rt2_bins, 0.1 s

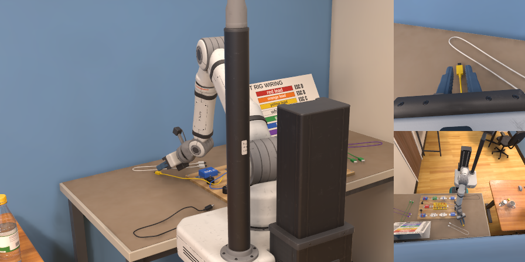R 709 2 860, 77 34 -53, 40 -91 1, 22. Base. Camera -1044 737 1576, 85 -43 -29, -46 -89 -3

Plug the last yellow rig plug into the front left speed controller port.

0 132 130 122 130 128 128 203 128 128 128
